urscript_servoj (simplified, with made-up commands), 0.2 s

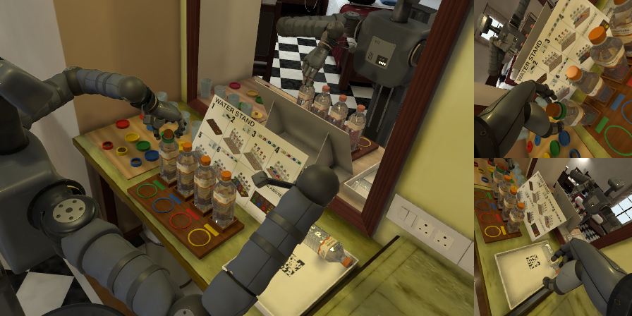R joints 96 86 -62 87 109 -92 -28, 442 -501 312, 0 0 -100, 82 57 0, 24, tips 15 20 124, 15 74 126, 6 44 74, -10 40 66, -22 39 60. L joints 87 27 -71 116 56 -99 55, 507 52 207, 7 20 -98, -94 35 0, 47, tips 15 -16 124, 24 -78 125, 6 -77 125, -10 -41 62, -22 -39 56. Torso joints 642. Base. Camera -126 -820 966, 59 53 -62, 71 -70 7
right: servoj([1.6727, 1.5095, -1.0850, 1.5178, 1.8940, -1.6048, -0.4932])
right: rq_move(192)
right: set_thumb([0.015, 0.020, 0.124])
right: set_index([0.015, 0.074, 0.126])
right: set_middle([0.006, 0.044, 0.074])
right: set_ring([-0.010, 0.040, 0.066])
right: set_little([-0.022, 0.039, 0.060])
left: servoj([1.5098, 0.4753, -1.2473, 2.0168, 0.9693, -1.7297, 0.9595])
left: rq_move(131)
left: set_thumb([0.015, -0.016, 0.124])
left: set_index([0.024, -0.078, 0.125])
left: set_middle([0.006, -0.077, 0.125])
left: set_ring([-0.010, -0.041, 0.062])
left: set_little([-0.022, -0.039, 0.056])
set_torso([0.642])
set_base([0.000, 0.000, 0.0000])

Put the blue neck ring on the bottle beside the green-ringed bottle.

right: servoj([1.6736, 1.5098, -1.0845, 1.5206, 1.8936, -1.6051, -0.4907])
right: set_index([0.015, 0.073, 0.125])
right: set_little([-0.021, 0.039, 0.060])
left: servoj([1.5364, 0.5042, -1.2000, 2.0229, 1.0291, -1.7355, 0.9129])
left: rq_move(130)
left: set_index([0.024, -0.077, 0.125])
left: set_ring([-0.010, -0.041, 0.064])
left: set_little([-0.022, -0.039, 0.058])
set_base([0.000, 0.000, 0.0003])
